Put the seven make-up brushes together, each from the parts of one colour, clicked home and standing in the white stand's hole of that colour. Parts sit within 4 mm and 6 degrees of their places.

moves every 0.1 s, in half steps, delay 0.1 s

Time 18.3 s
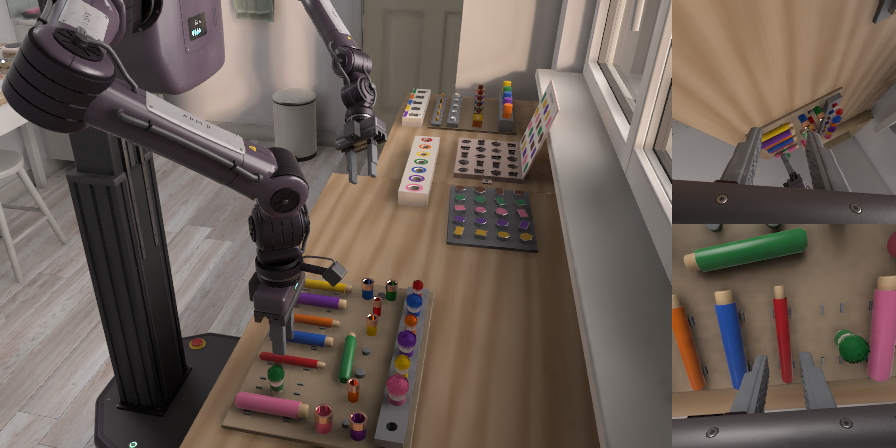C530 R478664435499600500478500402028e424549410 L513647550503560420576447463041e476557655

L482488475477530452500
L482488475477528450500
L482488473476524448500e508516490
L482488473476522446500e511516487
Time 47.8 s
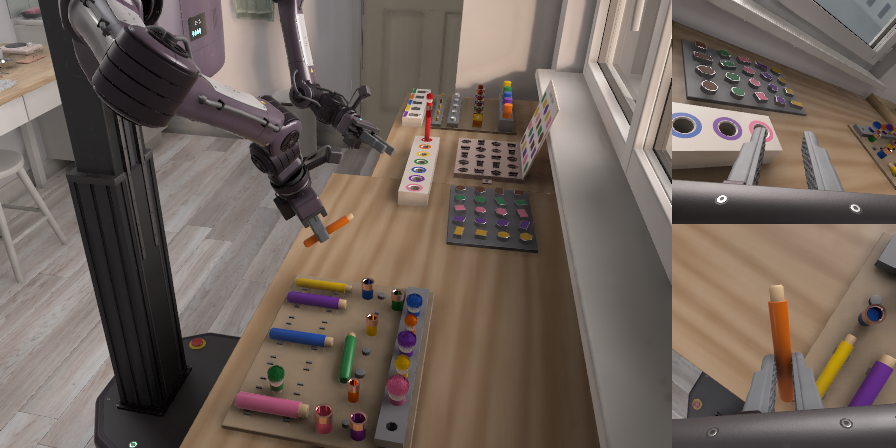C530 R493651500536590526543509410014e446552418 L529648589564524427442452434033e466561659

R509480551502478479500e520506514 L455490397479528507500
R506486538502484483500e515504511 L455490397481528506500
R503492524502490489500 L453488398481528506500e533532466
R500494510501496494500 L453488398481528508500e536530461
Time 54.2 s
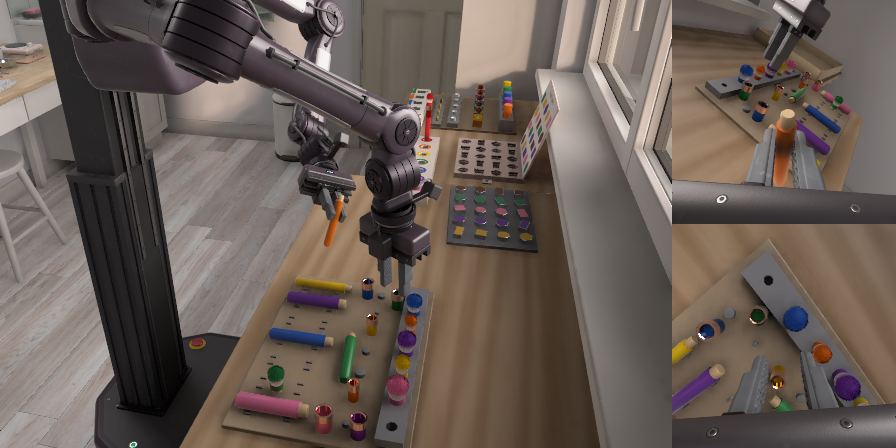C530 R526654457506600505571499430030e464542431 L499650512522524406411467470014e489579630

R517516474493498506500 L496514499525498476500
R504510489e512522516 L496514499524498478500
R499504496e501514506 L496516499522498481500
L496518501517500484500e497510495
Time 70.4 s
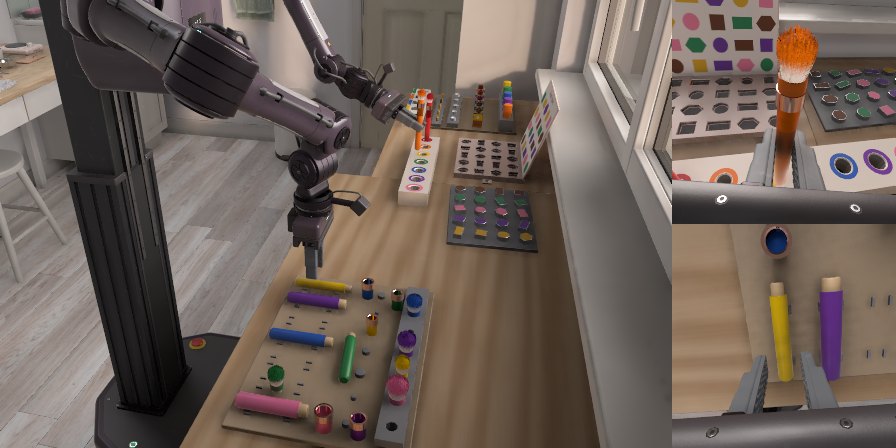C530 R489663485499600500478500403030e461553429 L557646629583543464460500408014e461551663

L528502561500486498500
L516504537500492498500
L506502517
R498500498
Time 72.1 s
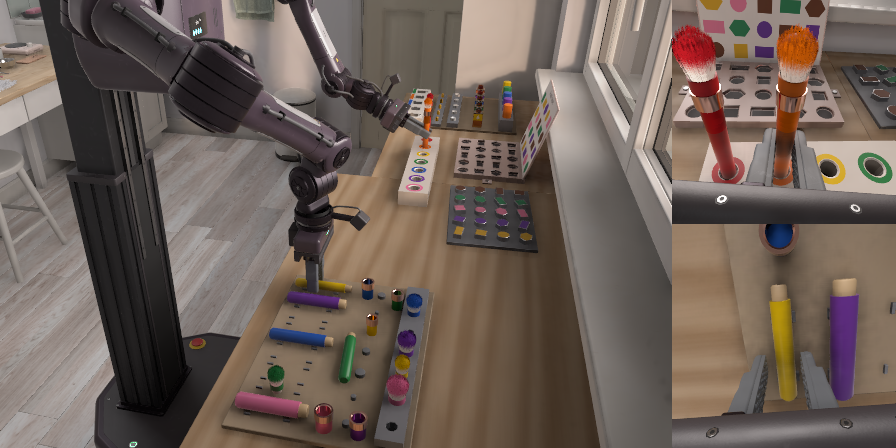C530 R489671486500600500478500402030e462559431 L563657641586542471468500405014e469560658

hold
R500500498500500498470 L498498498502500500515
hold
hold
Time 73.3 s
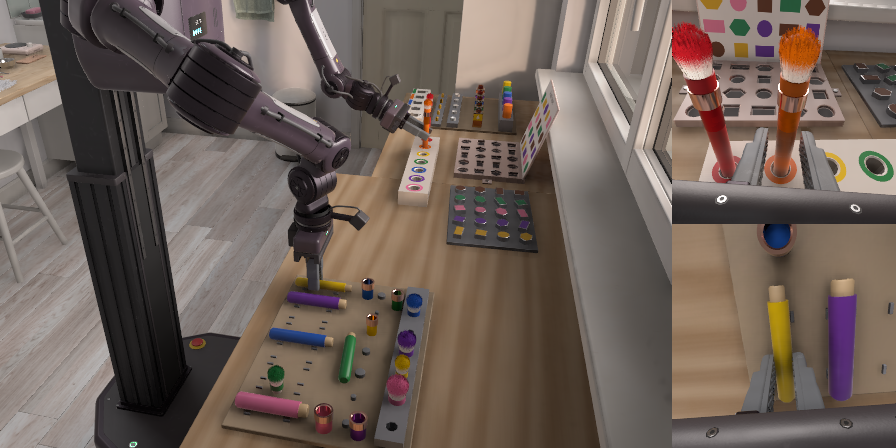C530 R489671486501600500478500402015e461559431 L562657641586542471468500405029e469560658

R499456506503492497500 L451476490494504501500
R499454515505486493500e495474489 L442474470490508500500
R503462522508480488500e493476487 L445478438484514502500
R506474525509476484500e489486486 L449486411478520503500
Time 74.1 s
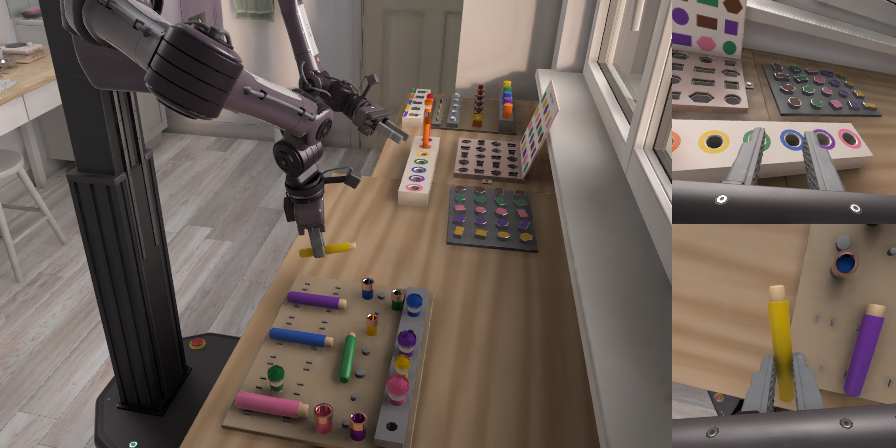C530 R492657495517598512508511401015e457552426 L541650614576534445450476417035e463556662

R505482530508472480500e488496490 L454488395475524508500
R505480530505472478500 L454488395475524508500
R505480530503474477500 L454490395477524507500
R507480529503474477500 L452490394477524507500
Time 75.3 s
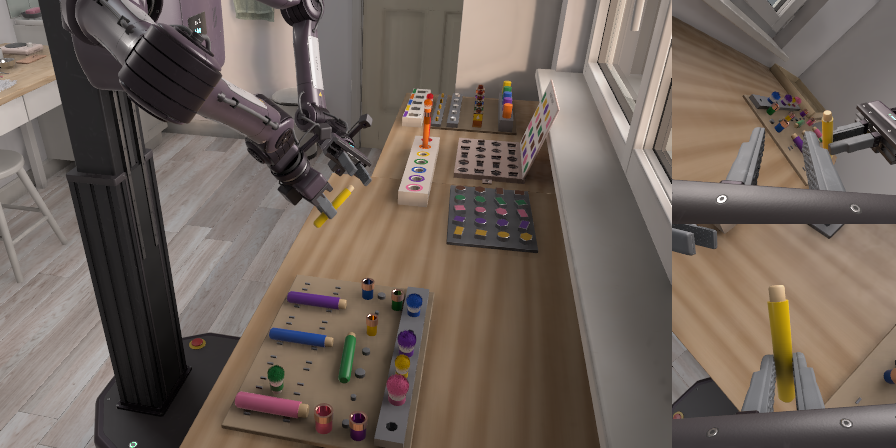C530 R496646512545582534560500420015e451551421 L511644546526504403429433478035e477573648

L452490406484528510500e531534446
L457490415488524509500e527530447
L468492439491516506500e518522461
L480494464495510503500
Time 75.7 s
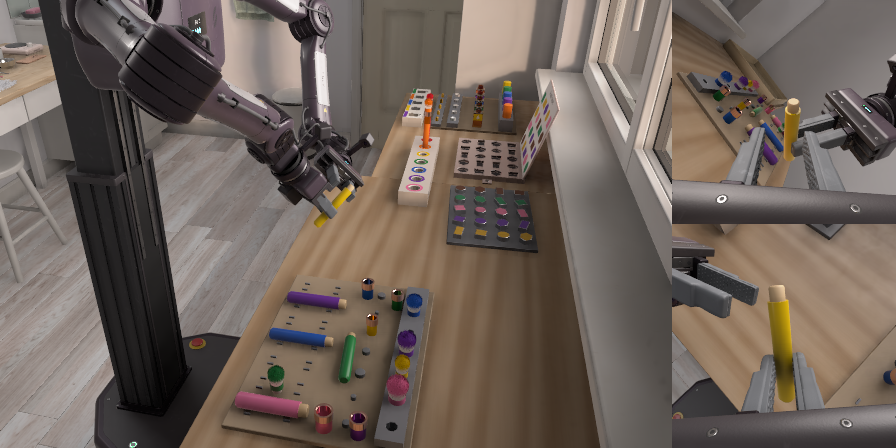C530 R496646512546582534560500420015e451551421 L502642526507494400432427499035e483580637

L490496484498506502500
hold
hold
hold
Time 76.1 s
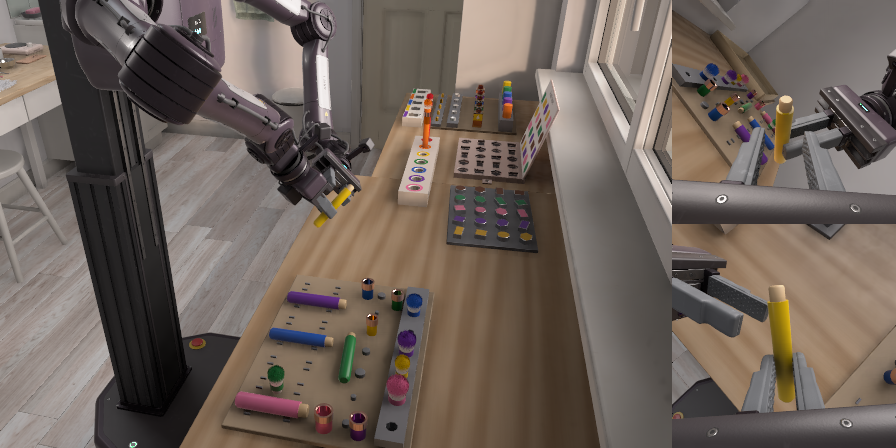C530 R496646512545582534560500420015e451551421 L500642523503493400433426503035e484582634

hold
hold
hold
hold
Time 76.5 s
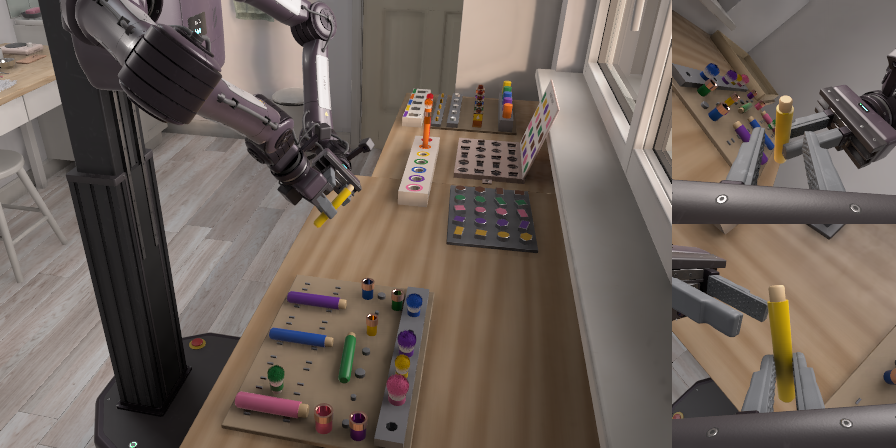C530 R496646512545582534560500420015e451551421 L500642523503493400433426503035e484582634

hold
L498500490
L499500478
L498498466498500502500
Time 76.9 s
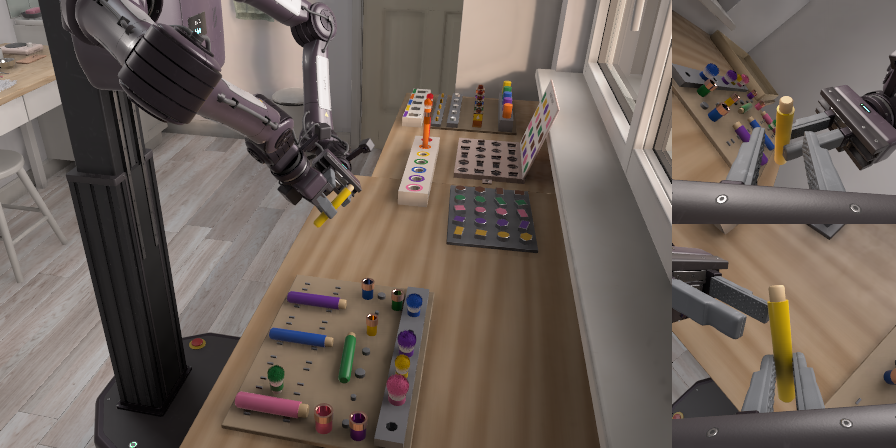C530 R496646512545582534560500420015e451551421 L500642521503493400433426503035e484582633

L500496461
L498496466
L499498476
hold
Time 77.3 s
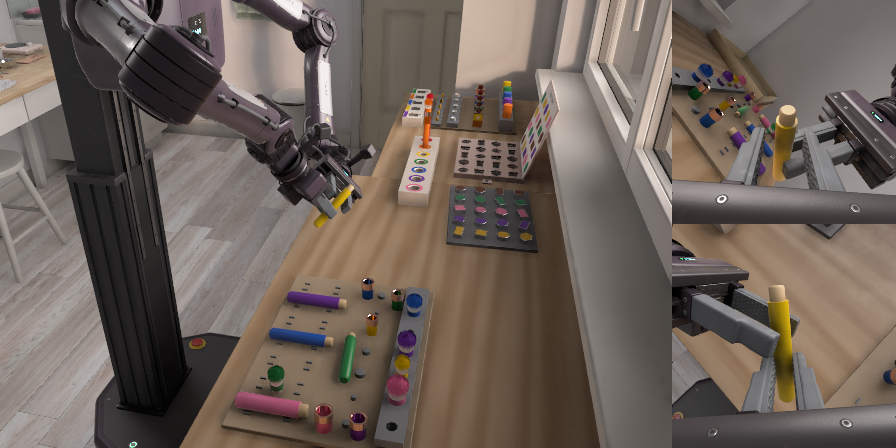C530 R496646512545582534560500420015e451551421 L500641513503492400434425503035e486585629

L498498498
L498498500500500500465
hold
hold
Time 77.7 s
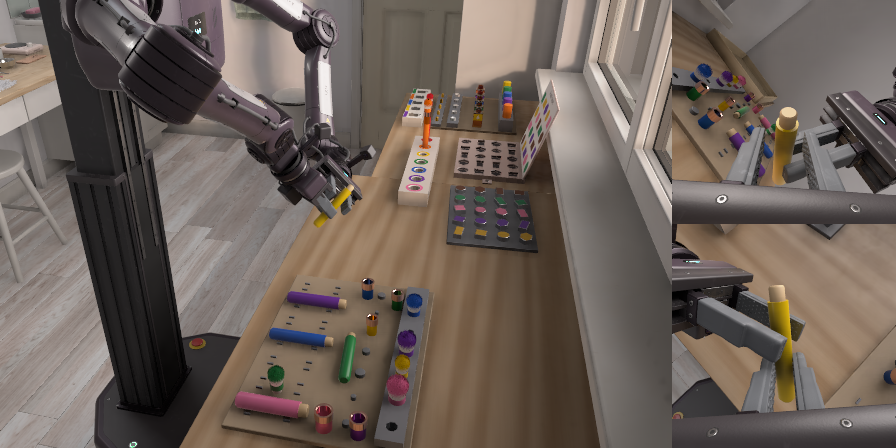C530 R496646512545582534560500420015e451551421 L500641513504493400434425503035e486585628

hold
hold
hold
R496498501500500500516
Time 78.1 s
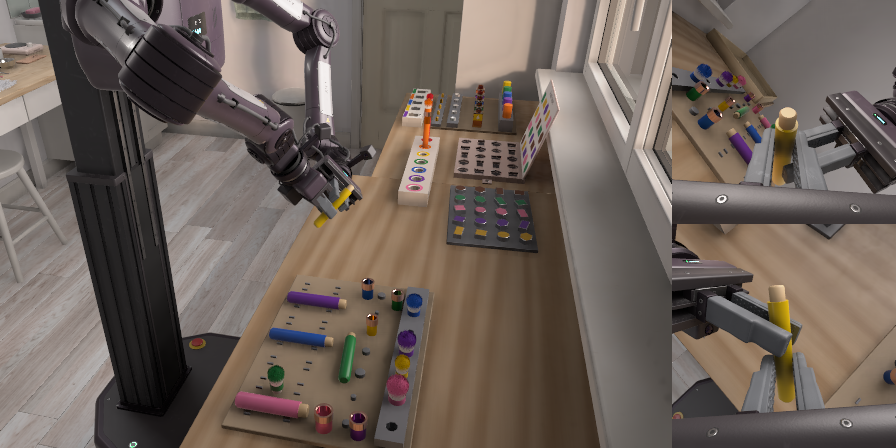C530 R496646512545582534560500420015e451551421 L500641513503492400434425503016e486585628

hold
hold
hold
hold
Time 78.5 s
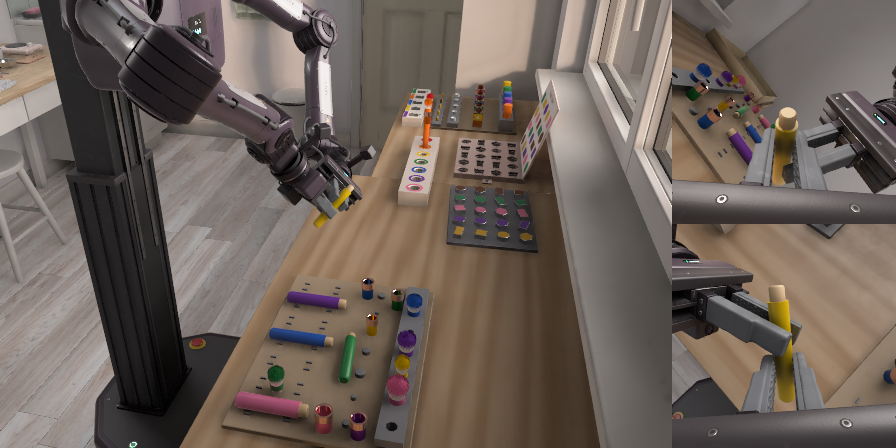C530 R496646512545582534559500420019e451551421 L500641513503492400434425503015e486585628

hold
hold
R494488493e483502489
R490478484e464502477
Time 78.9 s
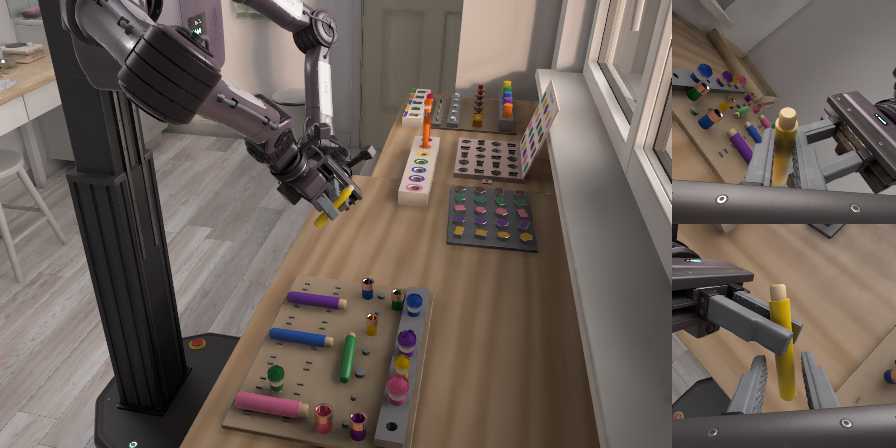C530 R495646512545582534560500420031e451551421 L500641513504493400434425503015e486585628

R495478458497498503500
R504484436492496508503 L498498500502500498500
R518498416488496511500 L498502500505498495500
R532510403487496513500 L498506500508494490500
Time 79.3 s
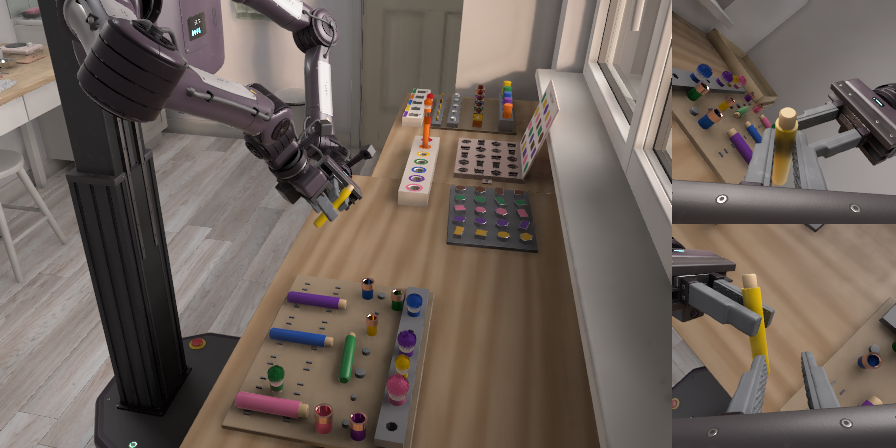C530 R495642501541585531561499421031e443549416 L500641513504493400433426503015e486585628

R537516400485496516500e495474495 L498510498513492483500
R537518398485496516500 L498514498516490478500
R537516398485494516500 L498516498519490475500
R537516398485494516500 L496516499521490475500
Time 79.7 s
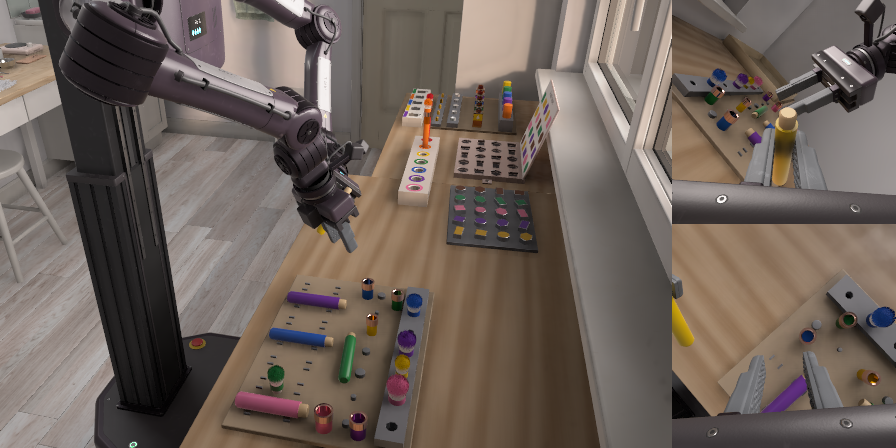C530 R504646478530593523564498423034e439544414 L500644512510503401424436491015e487583629

R539516399485494516500 L496514499523492474500
R537516400485494516500e539488518 L496514501523492474500e506492501
R537516400485494516500e546488523 L498514500523494474500e504494501
R537516398485494516500 L496516501523494474500e500498502
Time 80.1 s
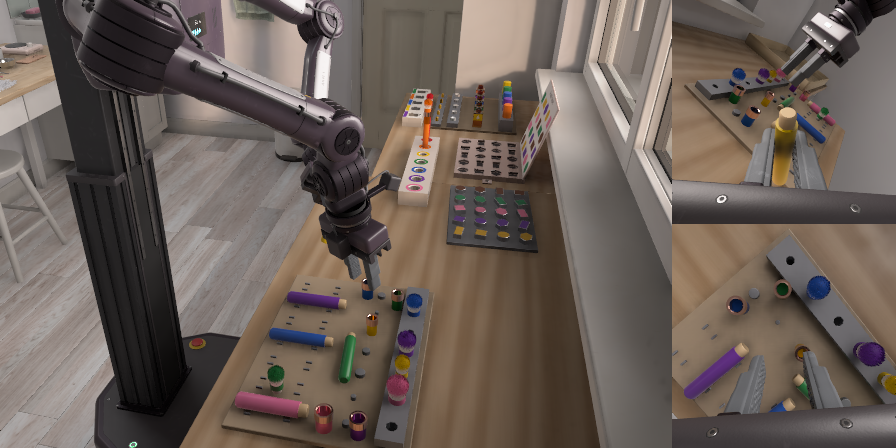C530 R513650455518597514568498427034e443541416 L500648512518517403414455476015e489580630

R537514398485494516500 L496516501523494474500e500498500
R536514402485494516500e553520535 L496516499523496476500e503498497
R531518411487496515500 L496514499526498478500e508496492
R525522427490498512500 L496514501526498478500e510496490
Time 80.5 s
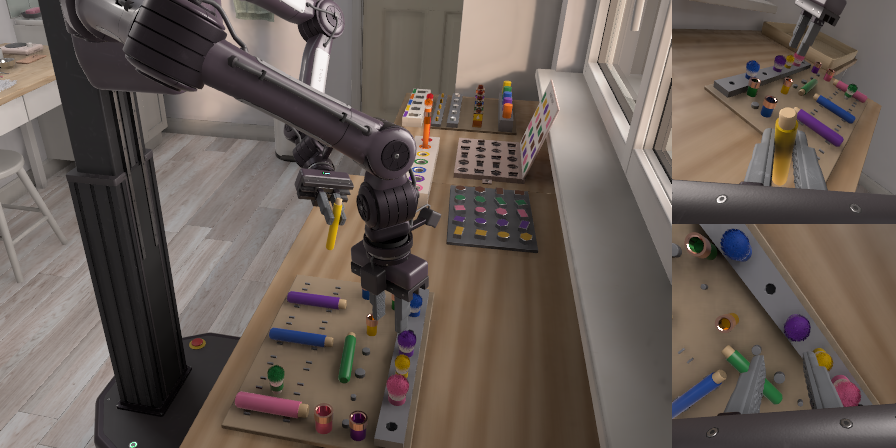C530 R521654433505600504572500430034e454542422 L499652511526530408409478466015e489580630

R516518453493498506500e533530529 L496514501522498479500
R505514478495498503500e516530519 L496516501520500481500
R500506492 L496518501514500489500
L498518502507500494500
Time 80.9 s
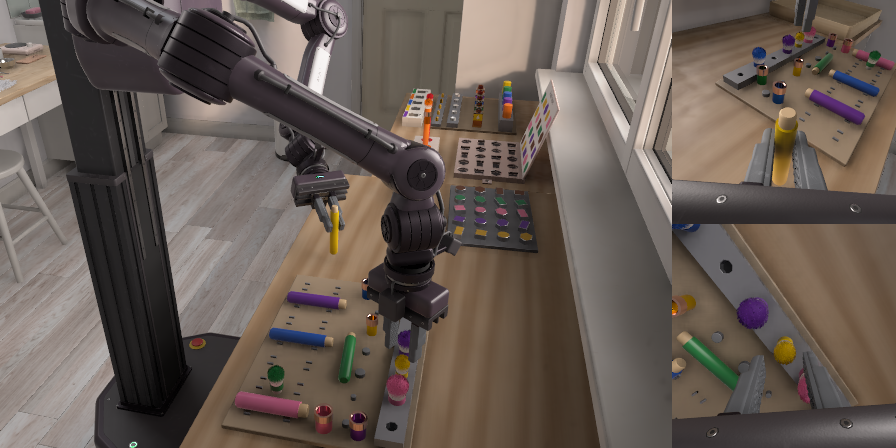C530 R524658424499600500573501431034e461548428 L499655511532541415407498464015e491579628

L498514502503500497500
L498508500
L498504500
hold
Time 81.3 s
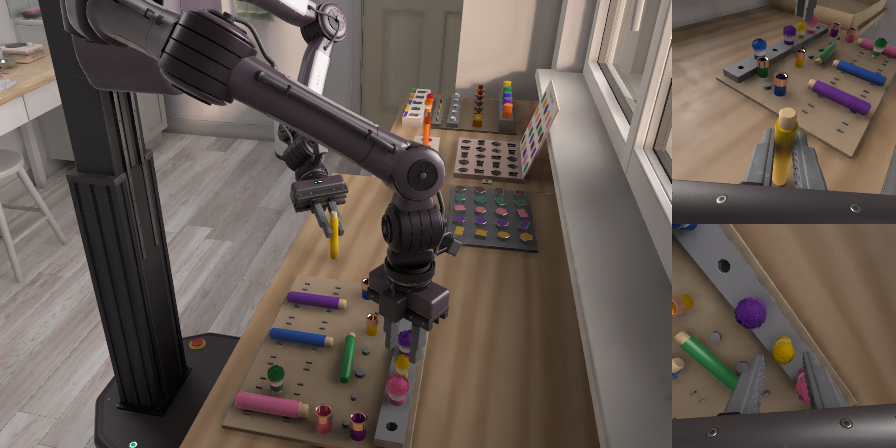C530 R524658424499600500573500431034e461548428 L499658511533543416407500463015e491581626

hold
L498498502
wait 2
R497498503 L498498502
L499498504
R497498503
hold
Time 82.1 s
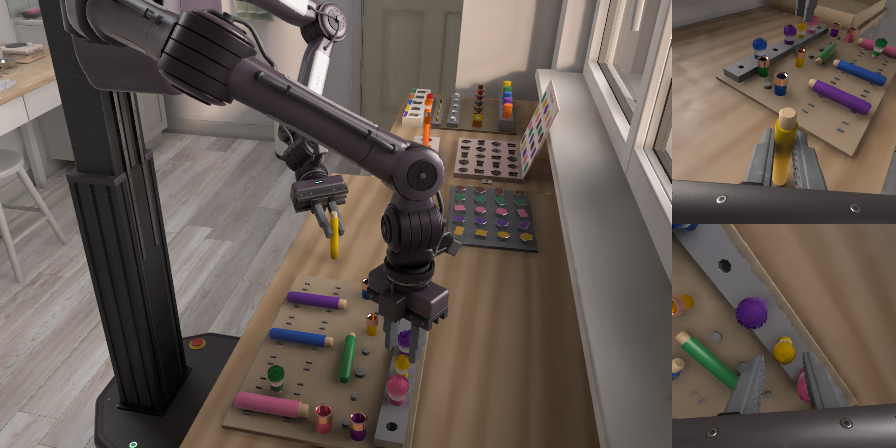C530 R524658424499600500573500431034e461548428 L499658511533543416407500463015e490581626

hold
R498508502
R498520502 L498500502
R498532502502500498500 L498502502498500498500
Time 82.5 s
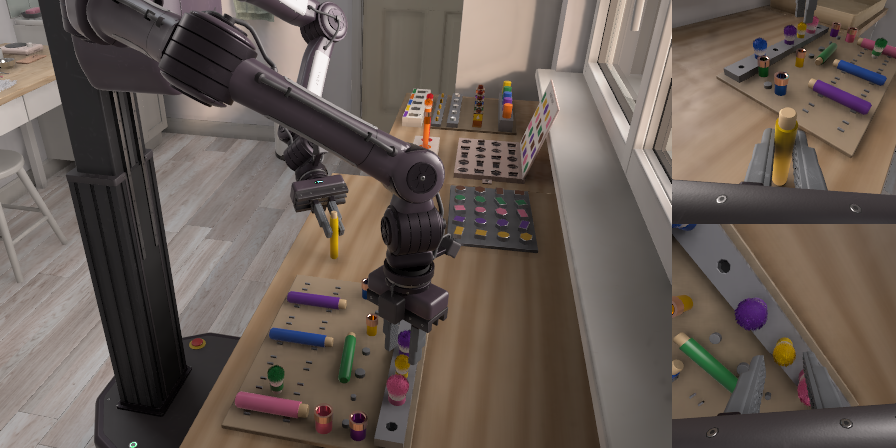C530 R524660424499600500573500431034e461549428 L499658512533543416407500463015e490581626

R498540502
R498536500
R498526500
R498512502
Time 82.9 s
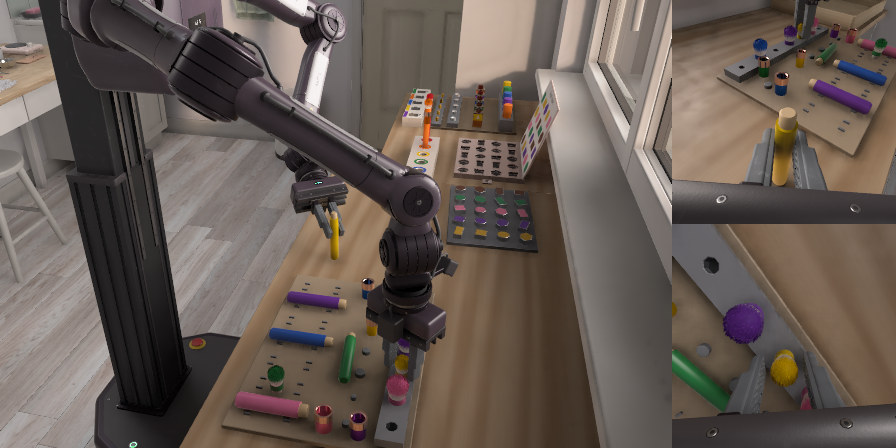C530 R525668424500600501573500431034e462554431 L499659512533542415407500463015e490581626

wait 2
R496496501500500500466
hold
R498498500
hold
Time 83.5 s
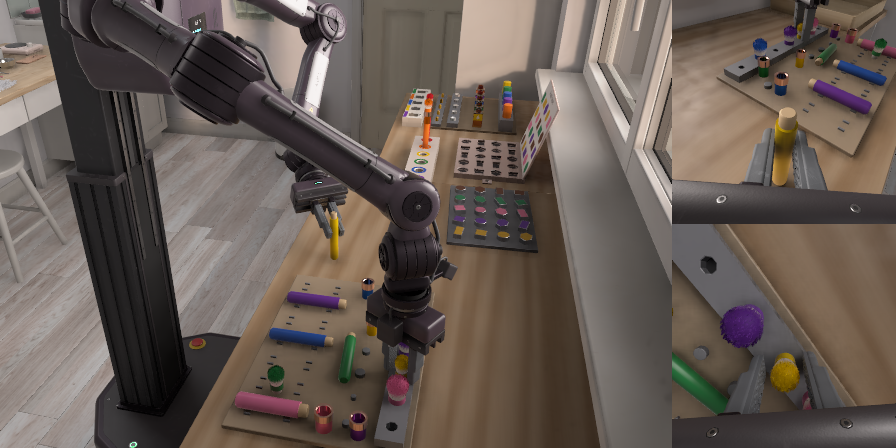C530 R524669424500600501573500431034e463555431 L499659512533542415407500463015e490581626

hold
hold
R497496503
R498484502
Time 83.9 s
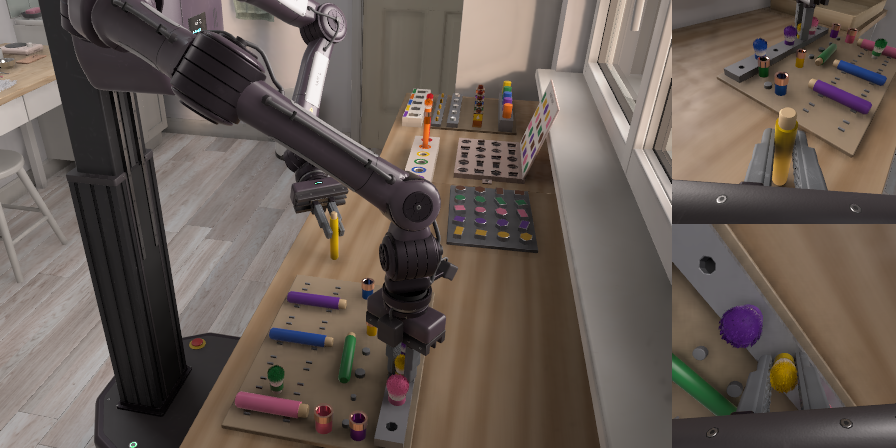C530 R524669424500600501573500431020e463555431 L499659512533542415407500463015e490581626

R497468503
R492454512
R490448527
R482458549
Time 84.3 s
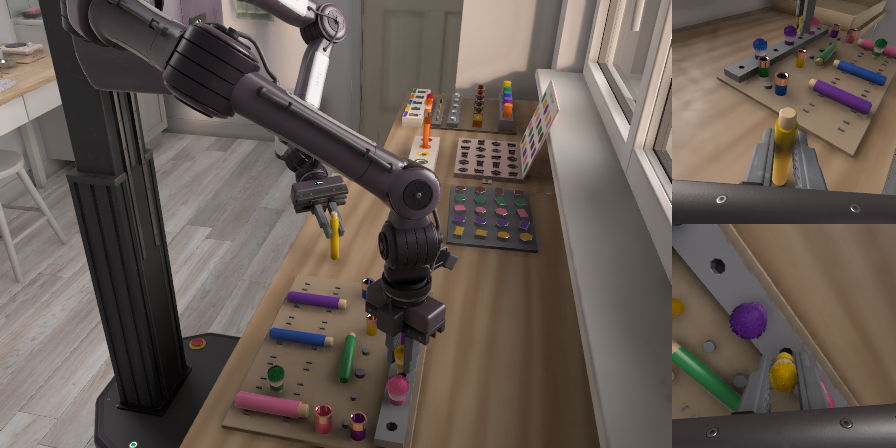C530 R524663425501600501573500431020e461551429 L499659512533542415407500463015e490581626

R473474572498500502500e494482493
R469486583e500488498
R468492585e504494501
R472500578
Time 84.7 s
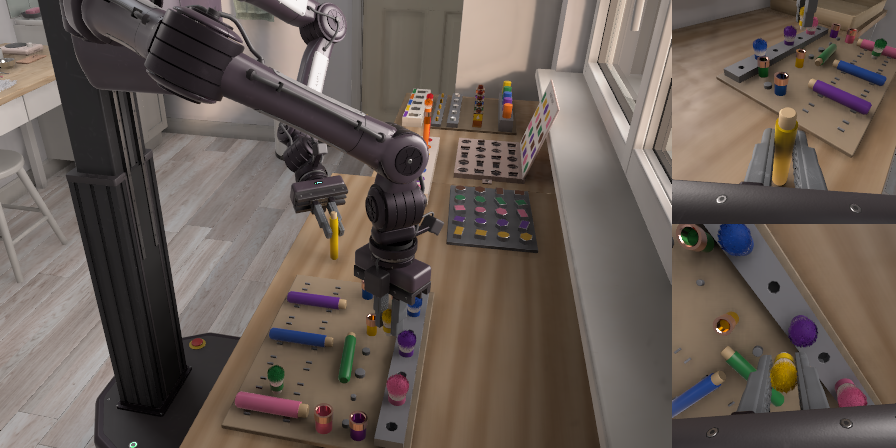C530 R519657439500600500573500431020e458547425 L499659512533542415407500463015e490581626

R477506562 L498498500
R484510538
R492510520
hold
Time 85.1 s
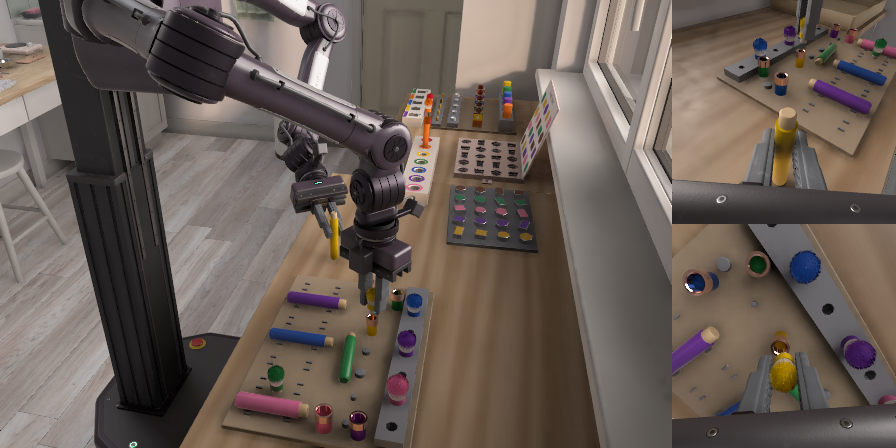C530 R514658452500600500573500431020e458547426 L499659512533542415407500463015e490581626

hold
hold
hold
hold
R498502500
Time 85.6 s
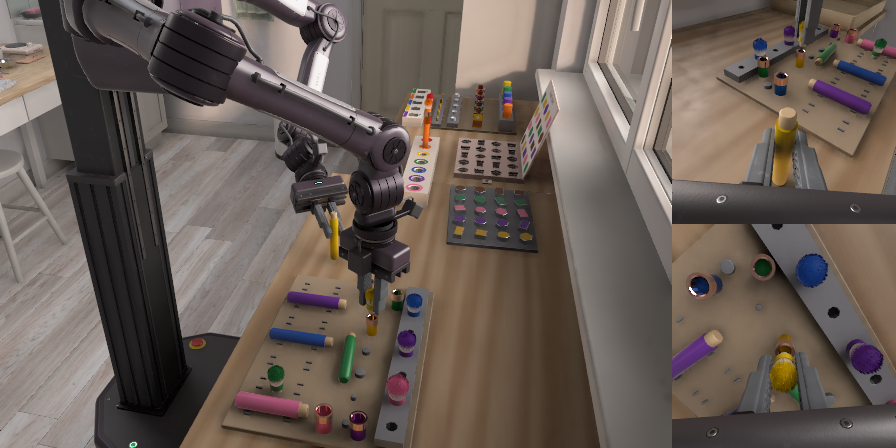C530 R514659453500600500573500431020e458548426 L499659512533542415407500463015e490581626

R500506500
R500510500
R498512500
R498516500
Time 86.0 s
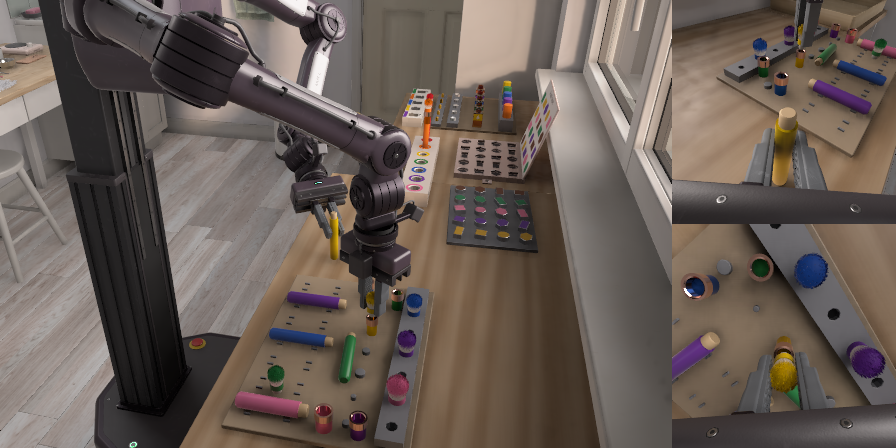C530 R514661453500600500573500431020e459549427 L499659512533542415407500463015e490581626

R498520500
R496522501
R496522501
R494528499
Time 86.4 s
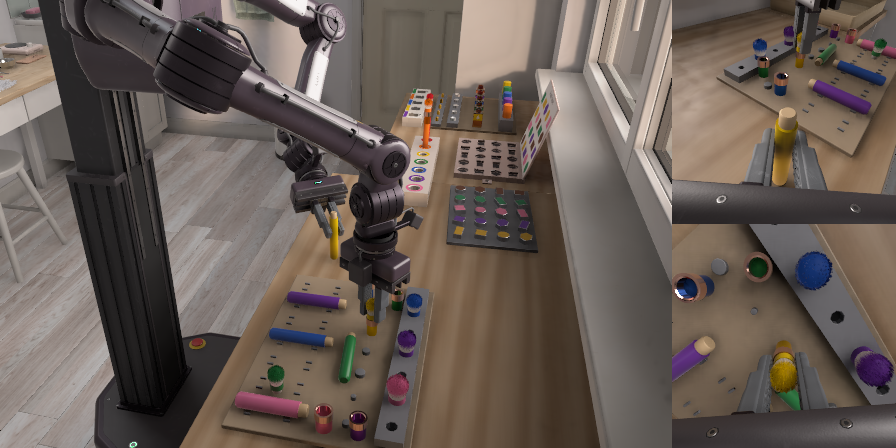C530 R515664453500600500573500431020e460551427 L499659512533541415407500463015e490581626

R494530499
R493532497
hold
hold
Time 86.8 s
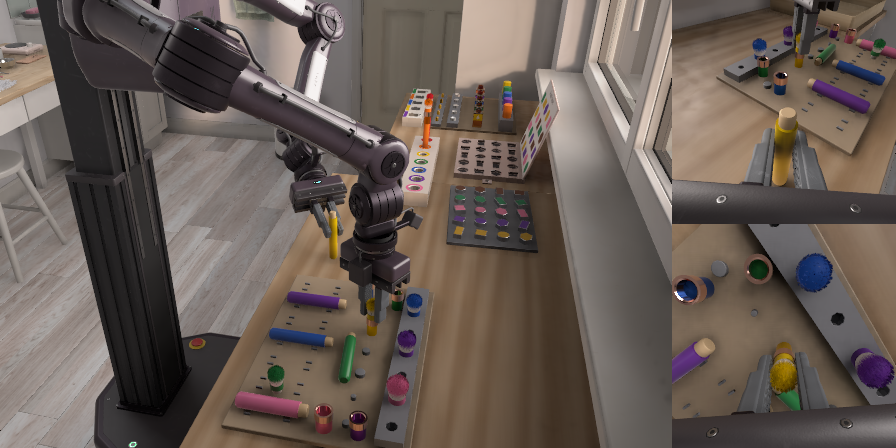C530 R515664453500600500573500431020e460551428 L498659512533541415407500463015e490581626

hold
R493512497
R494494499
R496480499
R495464503
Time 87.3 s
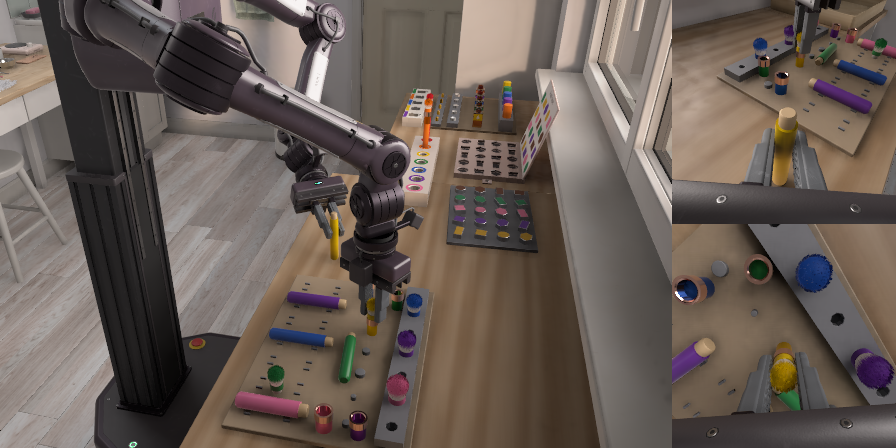C530 R515664453500600500573500431020e459551427 L499659512533542415407500463015e490581626

R490446519e501472496
R485440536e504468499
R482448559
R480460578
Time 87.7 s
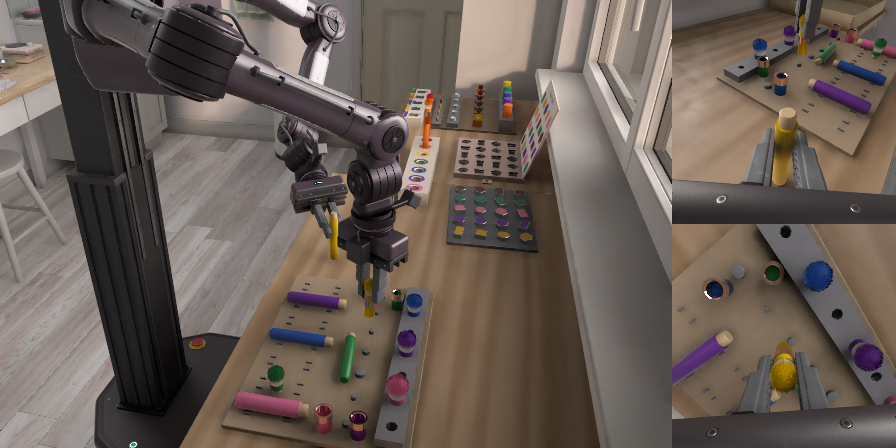C530 R513654457500600500573500431020e458545426 L499659512533542415407500463015e490581626

R476468587
R473468590
R473468592
R473468592500500500500e536490535
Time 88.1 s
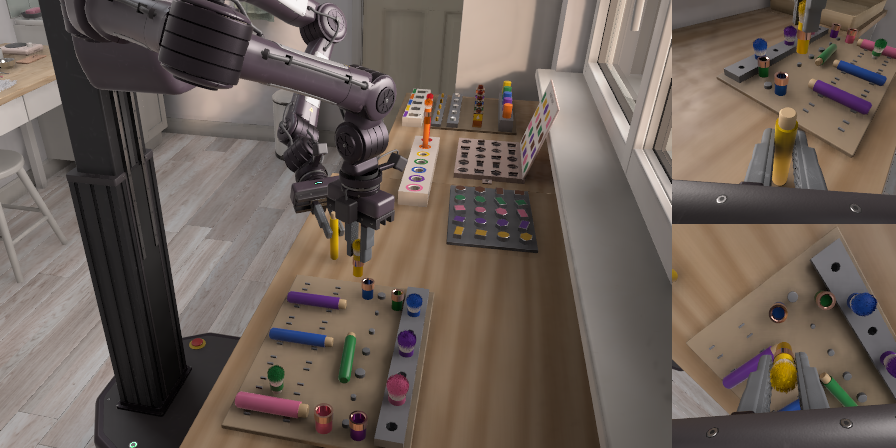C530 R508646475500600500573500431020e461544428 L499659512533542415407500463015e490581626

R473470592
R473470590
R473468592e540482551
R472472588e542470560
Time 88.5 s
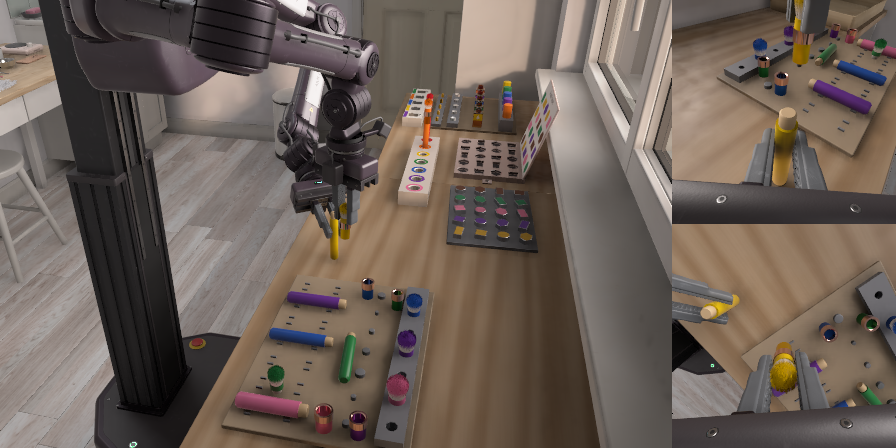C530 R503639495500600500573500431020e469542437 L499659512533541415407500463015e490581626

R476482577e534482554
R483494561
R487502536
R493506516
